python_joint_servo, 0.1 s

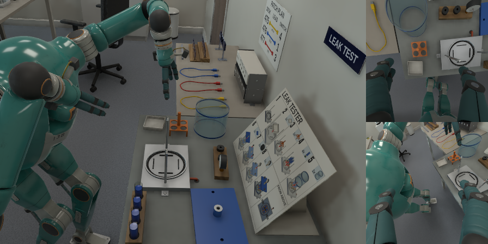R joints 76 68 10 125 -45 92 -85, 320 -141 345, -15 77 -62, 96 -3 -26, 126, tips 0 -75 146, 12 74 147, -12 74 147. L joints 129 82 -74 120 -76 94 -13, 463 207 234, 18 2 -98, 15 -99 1, 126, tips 0 75 145, 12 -74 147, -12 -74 147. Torso joints 358. Base. Camera 758 -734 775, -20 79 -58, 96 28 6
right.servo_j([1.323, 1.186, 0.176, 2.182, -0.792, 1.608, -1.476])
right.gripper.move(0.126)
right.move_thumb(0.000, -0.075, 0.146)
right.move_index(0.012, 0.074, 0.147)
right.move_middle(-0.012, 0.074, 0.147)
left.servo_j([2.258, 1.428, -1.283, 2.094, -1.321, 1.634, -0.228])
left.gripper.move(0.126)
left.move_thumb(0.000, 0.075, 0.145)
left.move_index(0.012, -0.074, 0.147)
left.move_middle(-0.012, -0.074, 0.147)
torso.move(0.358)
base.move(0.000, 0.000, 0.000)

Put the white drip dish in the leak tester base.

right.servo_j([1.319, 1.184, 0.175, 2.175, -0.795, 1.613, -1.483])
left.servo_j([2.256, 1.419, -1.286, 2.082, -1.325, 1.634, -0.232])
base.move(-0.043, 0.015, 0.024)
